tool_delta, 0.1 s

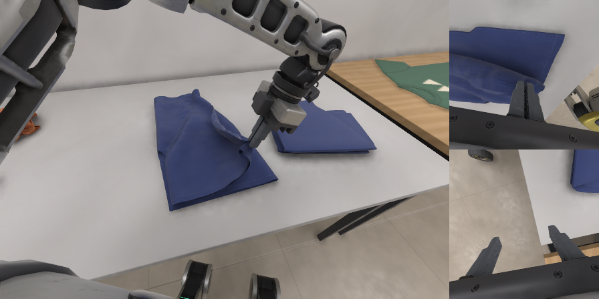R 518 176 177, 0 100 0, -20 0 98, 79. L 69 278 277, -35 93 -9, 24 0 -97, 3. Base. Head 10 48. Camera 1188, 0 74 67, 100 0 0

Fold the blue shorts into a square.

R500500500 L524501513500493500499 B500500500
